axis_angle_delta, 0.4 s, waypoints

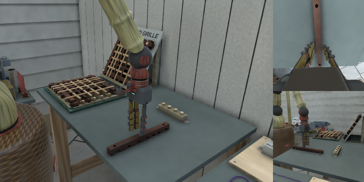R 516 20 914, 0 0 -100, 37 -93 0, 36. Base. Camera 277 -703 1386, 28 88 -39, 96 -29 2

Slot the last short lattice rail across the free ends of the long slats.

position: 0.1 0.0 -2.3; rotation: -0.69 -0.36 0.63 0.5
base: 0.0 0.0 0.0
